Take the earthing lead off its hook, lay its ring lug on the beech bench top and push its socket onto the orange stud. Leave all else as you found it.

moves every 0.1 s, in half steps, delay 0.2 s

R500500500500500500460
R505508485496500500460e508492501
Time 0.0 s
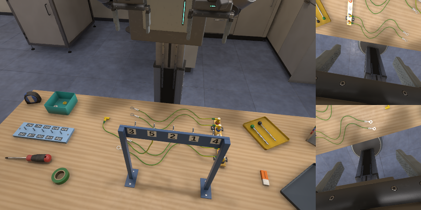C544 R476576431500600500402500519110e413502429 L542573406500600500402500520110e605494408

R510522458486500502460e522480505
R519538429477498503460e542468510
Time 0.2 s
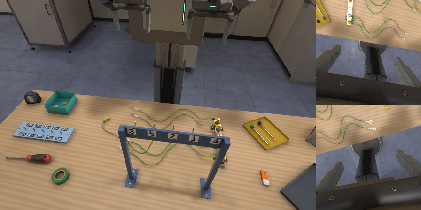C544 R476576431500600500402500519110e413502429 L542573406500600500402500519110e605494408

R526550402469498506460e561474497
R531556387463498505460e576484486
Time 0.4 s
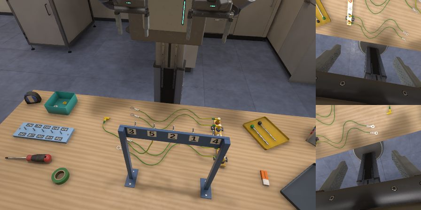C544 R476578427499600496402500519093e415500430 L541573406500600500402500520110e605493408

R531558382461498504472e579502472
R529556382461498504500e576524457
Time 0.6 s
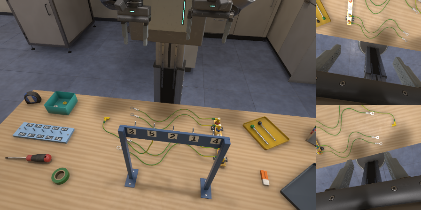C544 R479583418497599486402500519065e421497430 L541573406500600500402500519110e605494408

R529558382460498506500e577542447
R530558384460498506500e580544453
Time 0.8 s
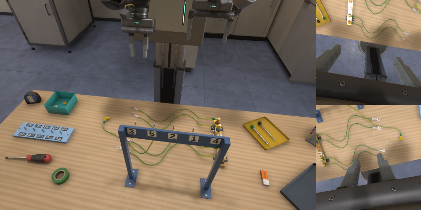C544 R482589406496596473402501518036e429497427 L542573406500600500402500519110e605494408

R530556384460496506500e585538466
R532554385460496506500e584546465
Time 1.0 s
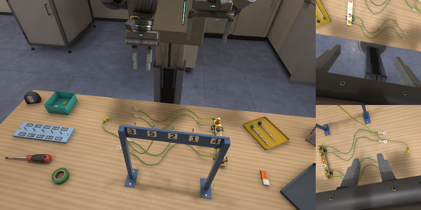C544 R486597390493590457401501517037e437501421 L542573406500600500402500520110e605494408

R532554385460498506500
R531554387461498504500e564586454
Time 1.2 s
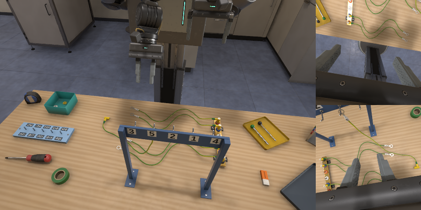C544 R489603378492583446401500516037e445506417 L541573405500600500402500520110e605494408

R529554386461498504500e557592460
R525548400464498506500e552586468
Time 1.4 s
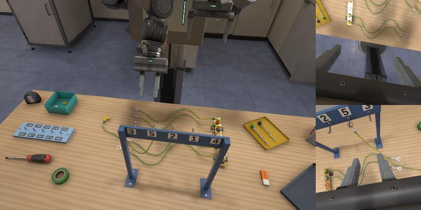C544 R492608367490575435401500515037e453512413 L542573406500600500402500520110e605493408

R521536424472498505500e529580474
R513520456481498503500e506560481
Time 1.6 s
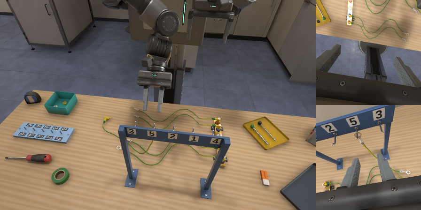C544 R495614355489566425401500515037e459521409 L542573406500600500402500520110e605493408

Re498530490
R501500498
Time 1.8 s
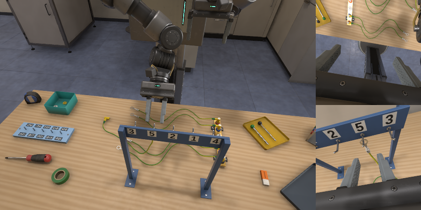C544 R497617349489560421401500514037e463530406 L542573405500600500402500520110e605493408

hold
hold
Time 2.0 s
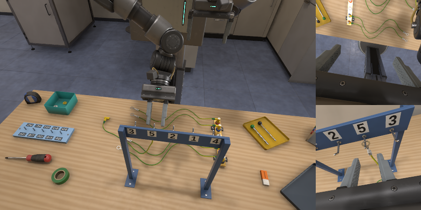C544 R498617347489557419401500514037e463533405 L542573405500600500402500519110e605494408

R500508491500500500488
R498518479
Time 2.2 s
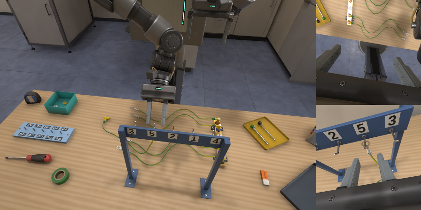C544 R497617347489557419401500514037e463533405 L542573406500600500402500520110e605493408

R496526470
R493526466
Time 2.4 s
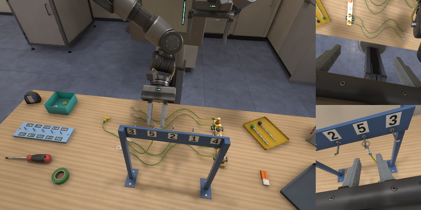C544 R498619346489557419401500514026e463534405 L542573406500600500402500520110e605494408

R495522472
R496516479
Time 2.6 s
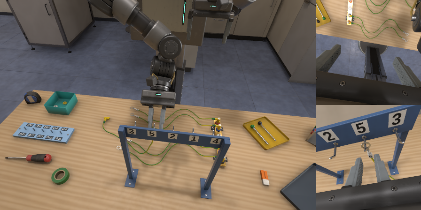C544 R497621343489557419401500514025e462536404 L542573406500600500402500520110e605494408

hold
R499502497
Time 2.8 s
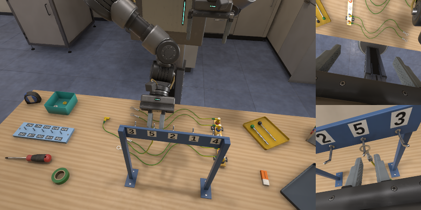C544 R497623340489557419401500514025e462539403 L542573406500600500402500520110e605494408

hold
R500500500500500500476
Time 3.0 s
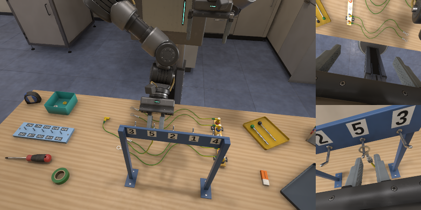C544 R497624338489557419401500514025e462540403 L542573406500600500402500520110e605494408

hold
hold
hold
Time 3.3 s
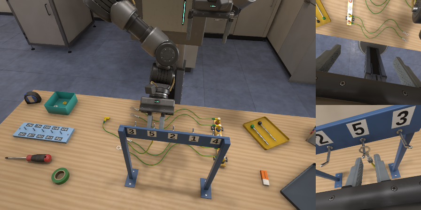C544 R497624338489557419401500514025e461540403 L542573406500600500402500520110e605494408

hold
hold
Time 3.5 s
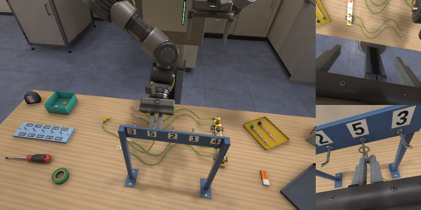C544 R497624338489557419401500514009e462540403 L542573406500600500402500520110e605494408

R500494509
R502488516
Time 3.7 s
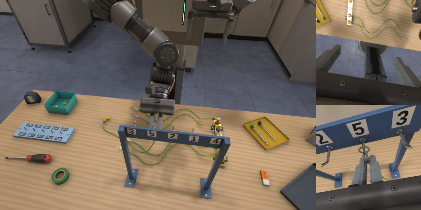C544 R497624338489557419401500514008e462540403 L542573406500600500402500520110e605494408

R504482521
R504480521
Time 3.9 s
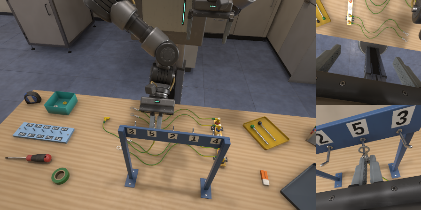C544 R497624338489557419401500514008e462540403 L542573406500600500402500520110e605494408

R504480521
R501480522501502498500
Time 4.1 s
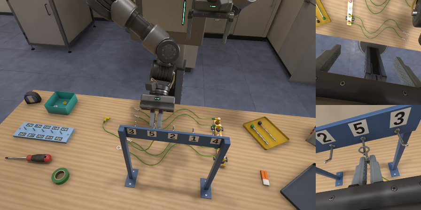C544 R497622341489557419401500514008e462538403 L542573406500600500402500520110e605494408

R489490534501506492500
R472504542505510480500
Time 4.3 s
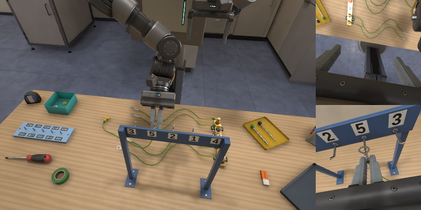C544 R497620343489557419401500514008e462536404 L542573406500600500402500520110e605494408

R435528537509522460500
R401550526515534441500
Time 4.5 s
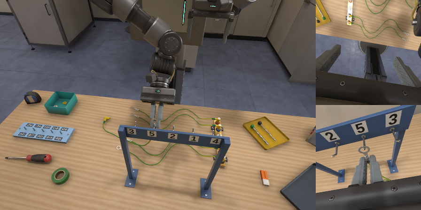C544 R497619345489558419401501514008e461535404 L542573406500600500402500520110e605494408

R382566519520542432500
R383568517521544433500
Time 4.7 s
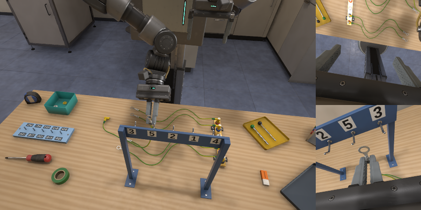C544 R494620350491560421402510519008e454535404 L542573406500600500402500520110e605494408

R393572518525546435500
R406576519530546439500
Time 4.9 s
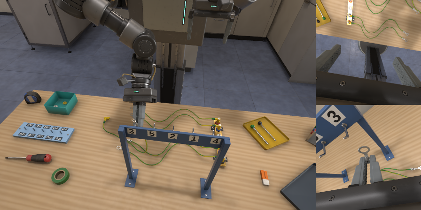C544 R480628353495568427414534537008e435539403 L542573406500600500402500519110e605494408

R420584517539544443500
R428590514549540445500
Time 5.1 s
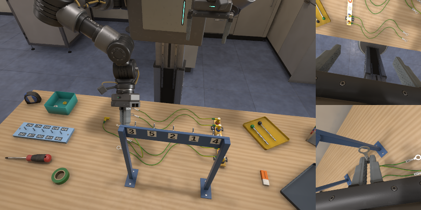C544 R468635354501575434432549554008e417546407 L541573405500600500402500520110e605494408

R436598511553538449500
R440600510556540453500
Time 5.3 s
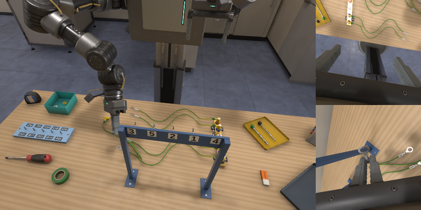C544 R459644356507582443453553571008e404553412 L541573406500600500402500520110e605494408

R445602510559542461500
R449598510559542465500
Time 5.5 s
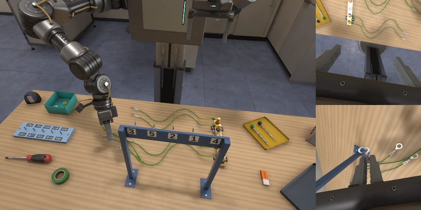C544 R454651357514588455468547582008e396561416 L542573406500600500402500519110e605494408

R460586511550534476500
R474568508535524485500
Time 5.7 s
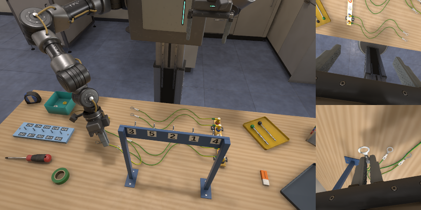C544 R448662358523593471488533594008e395568417 L541573406500600500402500519110e605494408

R487554505520512496500
R495542502507504499500
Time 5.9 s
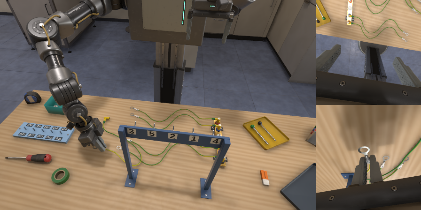C544 R442674359532594489507509599008e398576416 L541573406500600500402500520110e605493408

R500522500
R500506500
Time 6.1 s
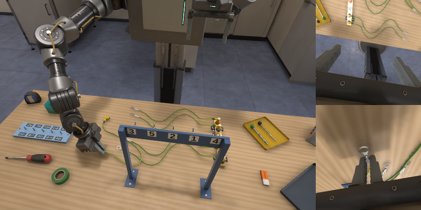C544 R440679360534594495513501599008e402580415 L542573405500600500402500520110e605493408

R500500500
hold
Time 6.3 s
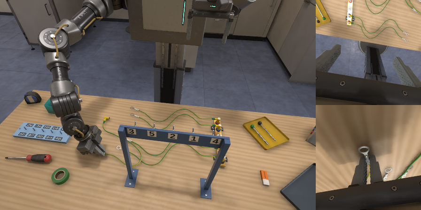C544 R440683360534594496513499599008e404582414 L542573406500600500402500520110e605493408

hold
R500500500500500500522
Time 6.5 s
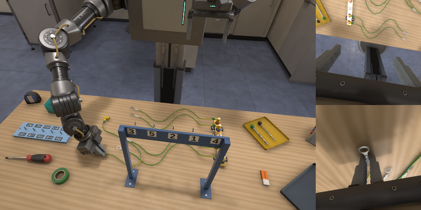C544 R440683360534594496513500599008e404582414 L542573406500600500402500520110e605493408

hold
hold
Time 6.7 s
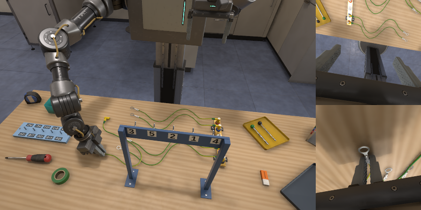C544 R440683360534594496513500599008e404582414 L542573406500600500402500520110e605494408

hold
hold
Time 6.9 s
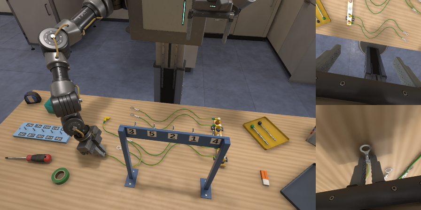C544 R440683360534594496513499599019e404582414 L542573406500600500402500520110e605494408

hold
R500490500
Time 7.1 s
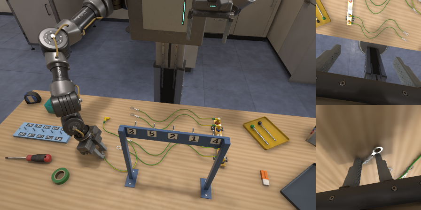C544 R440683360534594496513500599030e404582414 L542573406500600500402500520110e605494408

R500472500
R502454505499500502504
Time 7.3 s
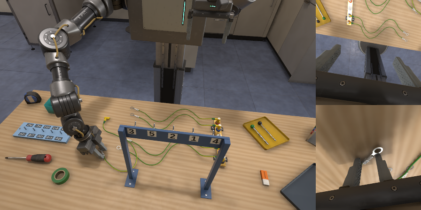C544 R440683360534594496513500599030e404582414 L542573406500600500402500520110e605494408

R502440516
R500448544499494508500
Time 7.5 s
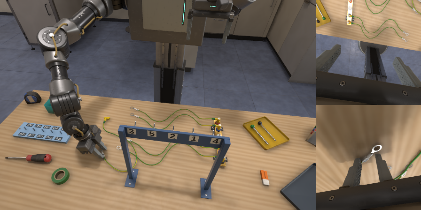C544 R440681360534594496513500599030e403581414 L542573406500600500402500520110e605494408

R499468574497486516500
R501488601496480523500
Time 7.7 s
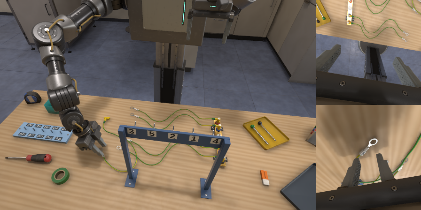C544 R440676360534594495513500599034e399576415 L542573405500600500402500519110e605494408

R500496612497478527500e469466519
R501498619498476528500
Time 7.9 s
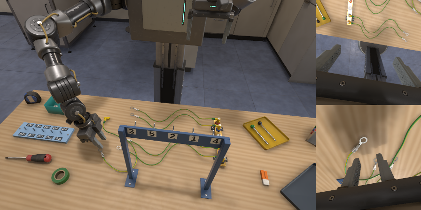C544 R440671366530595495510502599034e394572418 L542573406500600500402500520110e605494408

R502498617499478526500
R502500617501478527500
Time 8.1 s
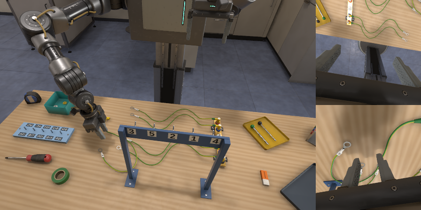C544 R440670377522598496503504600034e391569420 L542573406500600500402500520110e605494408

R500500616504478526500
R501498606503480523500
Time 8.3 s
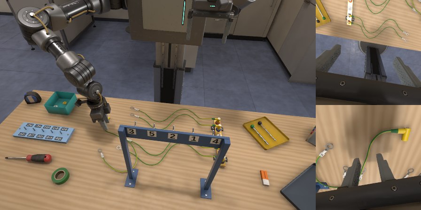C544 R440670392510599496492505600034e389567421 L542573406500600500402500519110e605494408

R502498584503484519500
R500500553503490512500
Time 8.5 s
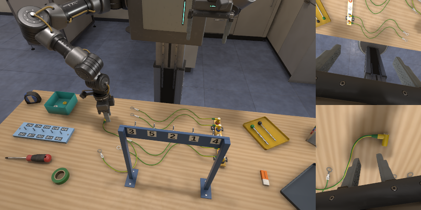C544 R440670404501600497484503599034e391566420 L542573406500600500402500519110e605494408

R502502525
hold
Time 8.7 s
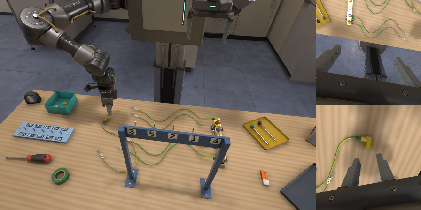C544 R440670413494600497477502597034e393567418 L542573406500600500402500520110e605494408

hold
hold
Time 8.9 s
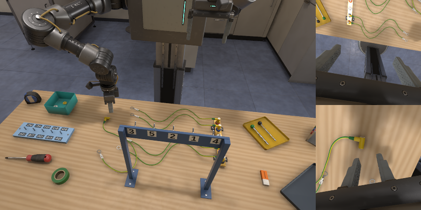C544 R441670416492600497476501597034e395567417 L542573406500600500402500520110e605494408

hold
hold
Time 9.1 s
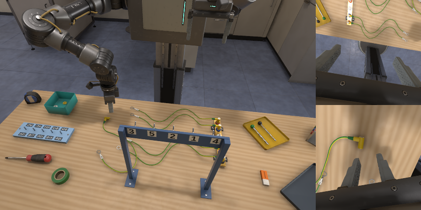C544 R440670417492600498476500597034e395567417 L542573406500600500402500520110e605494408

hold
hold
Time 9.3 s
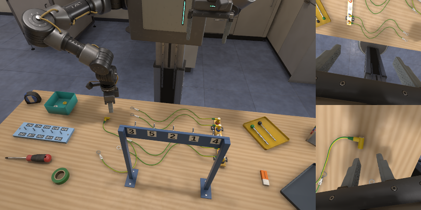C544 R440670417492600498476500597034e395567417 L541573406500600500402500520110e605494408

hold
hold
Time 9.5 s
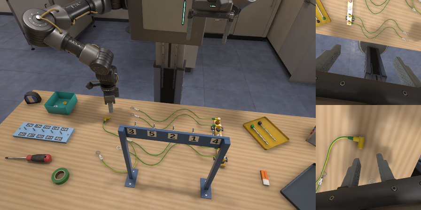C544 R441670417492600498476500597034e395567417 L542573406500600500402500520110e605494408

hold
hold
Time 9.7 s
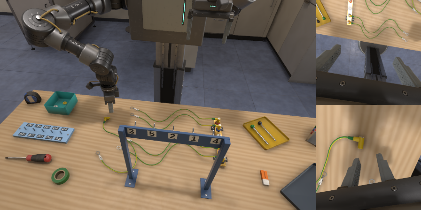C544 R441670416492600498476500597034e395567417 L542573406500600500402500520110e605494408

hold
hold
